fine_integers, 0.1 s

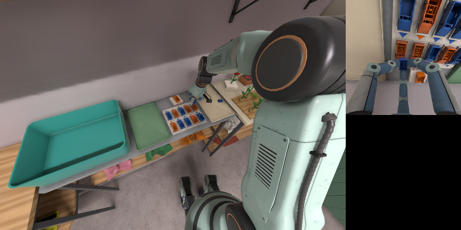R 506 59 61, 11 11 -99, 3 99 12, 19, tips 0 -17 146, 16 9 146, -14 8 146. Camera 50 206 592, 56 -3 -83, -6 -100 0
50604,5877,6090,596,30266,1775,1904,0,-1749,14621,1596,910,14593,-1443,839,14585

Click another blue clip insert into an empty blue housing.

47651,9701,6000,1396,29977,2365,423,0,-1382,14514,1112,606,14391,-1049,586,14386
